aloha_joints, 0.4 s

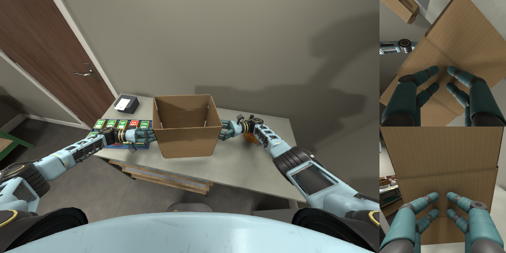R joints 39 23 -41 33 -48 98 159, 480 -127 160, -15 99 1, 98 15 -11, 13, tips 18 -15 130, 19 15 131, -19 15 131, -19 -15 131. L joints 32 52 -64 70 -17 68 9, 454 170 164, 10 -99 -8, 74 13 -66, 14, tips 19 16 131, 19 -15 131, -19 -14 131, -19 15 131. Torso joints 875. Base. Head 0 55. Camera 126 1 705, 57 0 -82, 0 -100 0
[0.559, 0.913, -1.110, 1.227, -0.305, 1.191, 0.162, 0.13, 0.019, 0.016, 0.131, 0.019, -0.015, 0.131, -0.019, -0.014, 0.131, -0.019, 0.015, 0.131, 0.674, 0.397, -0.708, 0.571, -0.834, 1.710, 2.771, 0.12, 0.018, -0.015, 0.130, 0.019, 0.015, 0.131, -0.019, 0.015, 0.131, -0.019, -0.015, 0.131, 0.875, 0.000, 0.000, 0.000, 0.001, 0.960]

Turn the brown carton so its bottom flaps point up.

[0.568, 0.921, -1.118, 1.248, -0.306, 1.176, 0.170, 0.13, 0.019, 0.016, 0.131, 0.019, -0.015, 0.131, -0.019, -0.017, 0.132, -0.019, 0.014, 0.131, 0.669, 0.405, -0.713, 0.609, -0.828, 1.693, 2.788, 0.16, 0.019, -0.015, 0.131, 0.019, 0.019, 0.133, -0.019, 0.015, 0.131, -0.019, -0.015, 0.131, 0.841, 0.000, 0.000, 0.000, 0.001, 0.960]
